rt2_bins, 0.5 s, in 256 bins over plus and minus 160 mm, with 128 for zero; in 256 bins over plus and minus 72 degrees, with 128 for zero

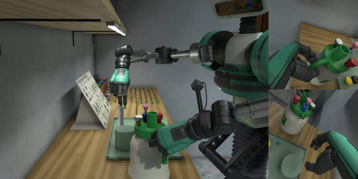R 491 -125 223, -1 -1 -100, 28 96 -1, 42, tips 16 18 124, 24 75 125, 6 75 125, -10 40 66, -21 39 60. L 413 194 179, -7 -81 -58, -98 -4 17, 21, tips 15 -29 124, 24 -64 125, 6 -65 126, -10 -40 66, -22 -39 59. Base. Camera 622 859 474, -17 -96 -20, -98 17 1

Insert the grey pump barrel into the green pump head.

0 126 38 117 127 128 119 144 128 128 128 128 128 128 128 128 128 128 128 128 128 128 128 128 128 128 128 128 128 201 128 128 128 128 128 128 128 128 128 128 128 128 128 128 128 128 128 128
